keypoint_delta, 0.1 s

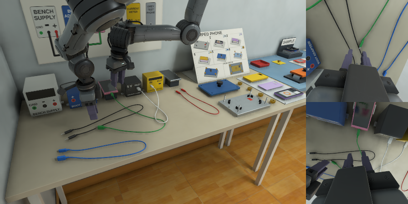R -155 400 827, -15 98 15, 66 -1 75, 29. L -233 469 676, 5 100 8, 19 7 -98, 29. Base. Camera 543, 1 52 85, 100 -1 0

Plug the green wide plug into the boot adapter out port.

R502495501505502491501503494 L507513500487498484495504485
